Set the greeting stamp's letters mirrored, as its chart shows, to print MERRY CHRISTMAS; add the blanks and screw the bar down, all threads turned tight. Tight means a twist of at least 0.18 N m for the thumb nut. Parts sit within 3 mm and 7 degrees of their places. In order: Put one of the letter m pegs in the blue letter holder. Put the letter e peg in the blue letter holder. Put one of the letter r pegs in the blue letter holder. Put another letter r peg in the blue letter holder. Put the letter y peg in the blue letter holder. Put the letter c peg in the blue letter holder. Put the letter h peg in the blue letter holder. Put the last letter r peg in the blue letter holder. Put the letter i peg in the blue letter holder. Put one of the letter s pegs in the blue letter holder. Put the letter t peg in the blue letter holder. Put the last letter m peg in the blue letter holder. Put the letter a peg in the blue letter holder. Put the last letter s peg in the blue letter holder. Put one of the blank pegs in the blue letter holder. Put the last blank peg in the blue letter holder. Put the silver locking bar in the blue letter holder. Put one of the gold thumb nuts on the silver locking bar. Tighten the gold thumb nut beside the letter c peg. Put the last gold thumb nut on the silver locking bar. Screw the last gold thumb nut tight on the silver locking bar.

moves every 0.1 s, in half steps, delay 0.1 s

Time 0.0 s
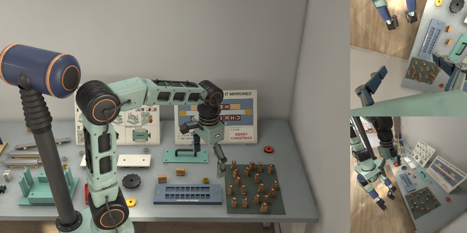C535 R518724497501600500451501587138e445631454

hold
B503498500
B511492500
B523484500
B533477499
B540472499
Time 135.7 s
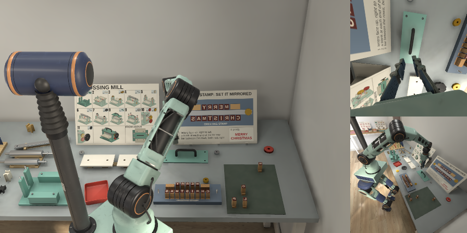C535 R480776601501600501536500407026e494670521

B491516535
B495510521
B498504509
B500504508
B501510517
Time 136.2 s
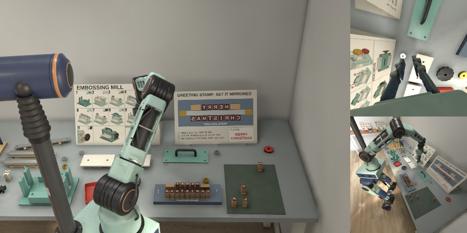C535 R455776605501600501546500411026e477670527

B501517530
B501523541
B500528550
B500531555
B500534561
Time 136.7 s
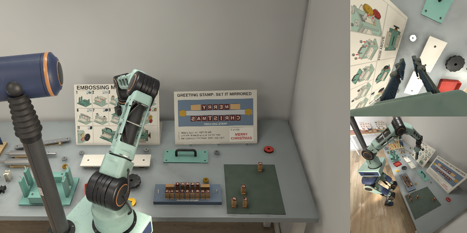C535 R429776611500600501556501417026e461670536

B500534563
B500535564
B500534562
B500531556
B501527550
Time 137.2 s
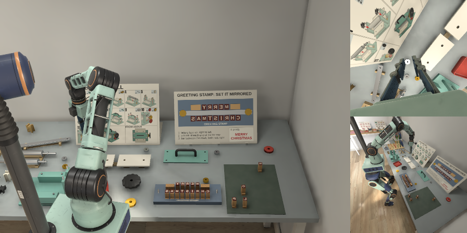C535 R376776613500600501574500433026e425670548

B501523542
B501518533
B500512522
B500505510
hold
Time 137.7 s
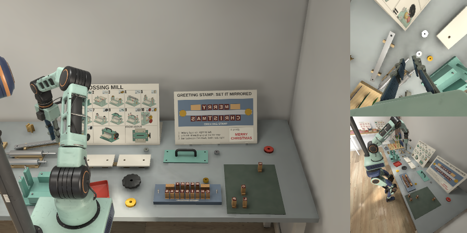C535 R345776608500600501583500444026e401670550

hold
R501502506500512500504 B500500500
R500504514500530500500
R499504522500556500500
R503504529500580500500
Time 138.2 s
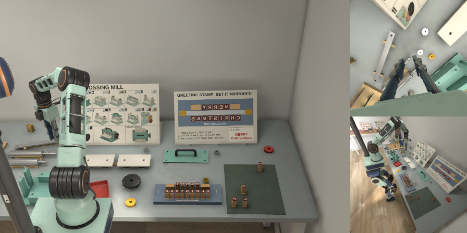C535 R344776609500600501577500436030e400670551

R503506529500596498500
R503506527498602498500
R501504524500604500500
R503504525500606500500
R501506522500606500500
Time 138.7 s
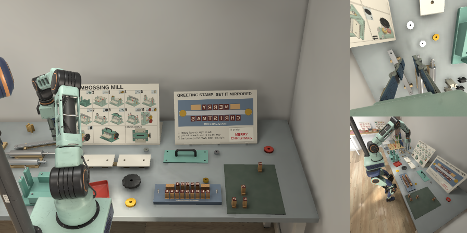C535 R345777616501600500500500400030e392673551

R502508520500606500500
R502506518500604498500
R502504520500604498500
R502506520500606500500e482510502
R502508518502604500500e486510502
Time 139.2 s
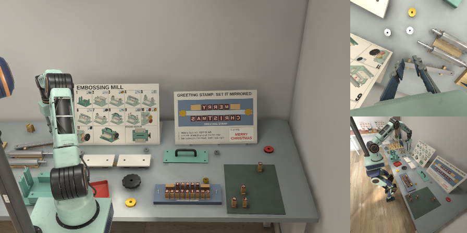C535 R345779622500600499416500445030e385675552

R504508519502604498500
R502510518500604498500
R501510522500608500500
R501512522502606500500
R502514520502604500500
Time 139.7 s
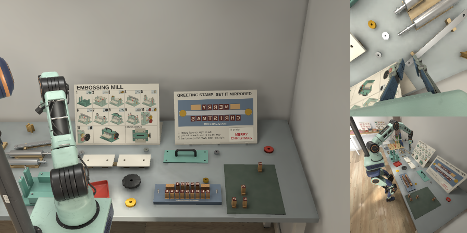C535 R346781627499600500408500539030e379679552

R502516520500600500500
R502520518500586498500
R502522514500570498500
R501518508502548500500
R501512504502528500500
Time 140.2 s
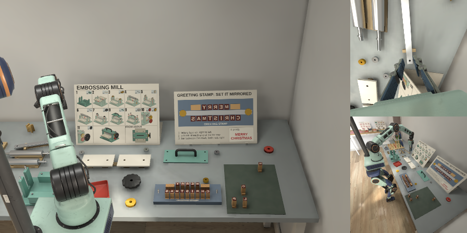C535 R346785632500600500463500593030e374686554

R500506500500512500500
hold
hold
R500508500
R500518500
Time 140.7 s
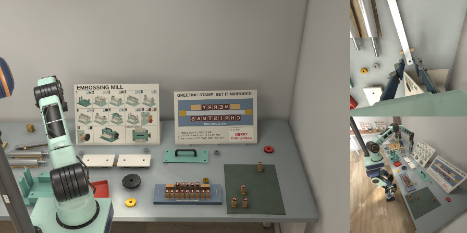C535 R346788632500600501481499598030e373687554

R500526500
R500528500
R500522500
R500516500
R500508500
